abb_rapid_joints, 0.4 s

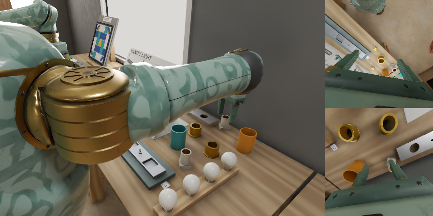R joints 101 35 -108 47 -106 93 -152, 636 -379 900, 1 -1 -100, 72 70 0, 60. L joints 103 54 -80 116 141 -125 106, 441 241 1028, 0 0 -100, 0 100 0, 110. Torso joints 286. Base. Camera -101 -407 1298, 82 33 -48, 38 -92 2
T_ROB_R: MoveAbsJ [100.5,35.3,-107.7,46.8,-105.8,93.0,-151.9], vmax, fine, tool0;
T_ROB_R: g_MoveTo 59.8;
T_ROB_L: MoveAbsJ [102.9,54.3,-80.4,116.0,141.0,-124.8,106.3], vmax, fine, tool0;
T_ROB_L: g_MoveTo 110.0;
Set_torso [286.3];
Set_base [0.0,0.0,0.0];

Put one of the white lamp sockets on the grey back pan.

T_ROB_R: MoveAbsJ [100.7,33.8,-108.1,47.1,-109.0,89.5,-143.8], vmax, fine, tool0;
T_ROB_L: MoveAbsJ [102.8,54.3,-80.3,115.9,141.0,-124.8,106.2], vmax, fine, tool0;
Set_base [0.1,0.0,0.0];
